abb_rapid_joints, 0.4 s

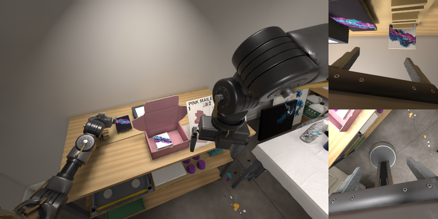R joints 118 16 -95 130 -73 22 -153, 374 -97 382, 0 0 -100, 0 -100 0, 110. L joints 14 25 -6 91 4 -49 18, 657 465 141, 81 30 -51, -25 95 16, 110. Torso joints 891. Base. Camera 132 13 753, 73 11 -68, 16 -99 0
T_ROB_R: MoveAbsJ [118.5,15.8,-95.5,130.4,-73.5,22.2,-153.4], vmax, fine, tool0;
T_ROB_R: g_MoveTo 110.0;
T_ROB_L: MoveAbsJ [13.6,25.1,-6.3,90.9,4.4,-49.5,18.4], vmax, fine, tool0;
T_ROB_L: g_MoveTo 110.0;
Set_torso [891.5];
Set_base [0.0,0.0,0.0];

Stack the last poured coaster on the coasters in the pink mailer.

T_ROB_R: MoveAbsJ [118.5,15.8,-95.4,130.6,-73.4,22.2,-153.3], vmax, fine, tool0;
T_ROB_L: MoveAbsJ [19.3,21.1,-2.3,72.6,11.8,-41.1,23.6], vmax, fine, tool0;
Set_base [0.1,0.0,0.0];
